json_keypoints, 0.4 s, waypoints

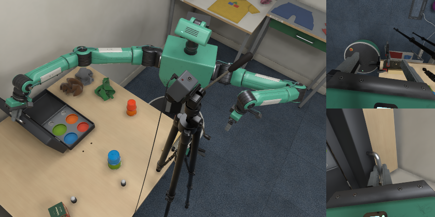R 694 -795 264, 51 -22 -83, 77 -32 55, 10. L 408 317 291, -1 0 -100, 89 -46 0, 110. Base. Camera 1243 -15 1418, -58 -4 -81, -22 97 11
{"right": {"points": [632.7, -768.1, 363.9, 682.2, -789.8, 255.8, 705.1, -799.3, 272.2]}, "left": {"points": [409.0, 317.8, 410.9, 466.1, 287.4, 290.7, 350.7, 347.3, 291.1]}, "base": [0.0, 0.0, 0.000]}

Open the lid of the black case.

{"right": {"points": [631.1, -766.6, 363.8, 682.0, -788.3, 256.3, 703.6, -796.7, 271.9]}, "left": {"points": [408.9, 317.8, 411.1, 465.9, 287.4, 290.9, 350.5, 347.2, 291.3]}, "base": [0.1, 0.0, 0.000]}
